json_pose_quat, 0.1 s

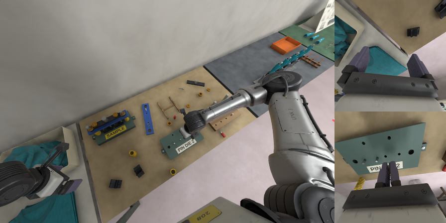R 334 -202 94, 0 0 -100, 11 -99 0, 6. L 350 334 213, 0 0 -100, -76 -65 0, 94. Base. Head -24 62. Camera 218 -26 700, 42 -19 -89, -41 -91 0
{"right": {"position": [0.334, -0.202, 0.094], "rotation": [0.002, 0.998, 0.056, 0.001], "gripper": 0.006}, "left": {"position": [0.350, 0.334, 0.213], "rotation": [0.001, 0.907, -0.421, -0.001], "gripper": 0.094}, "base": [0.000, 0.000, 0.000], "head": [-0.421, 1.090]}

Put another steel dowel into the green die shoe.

{"right": {"position": [0.333, -0.188, 0.067], "rotation": [0.000, 0.998, 0.056, 0.002], "gripper": 0.000}, "left": {"position": [0.349, 0.333, 0.212], "rotation": [0.002, 0.907, -0.421, -0.001]}}
